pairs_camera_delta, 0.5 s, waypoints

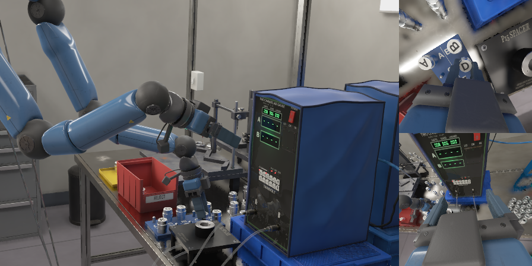R 55 8 1254, 71 38 60, 56 22 -80, 94. L 10 258 1658, 26 95 16, -24 23 -94, 29. Base. Camera 707, 4 -97 -24

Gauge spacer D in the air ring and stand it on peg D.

R: position x=+0 y=+0 z=+0 | L: position x=-1 y=+0 z=+0 grip=+15 | base forward=+0 left=+0 turn_left=+0.0
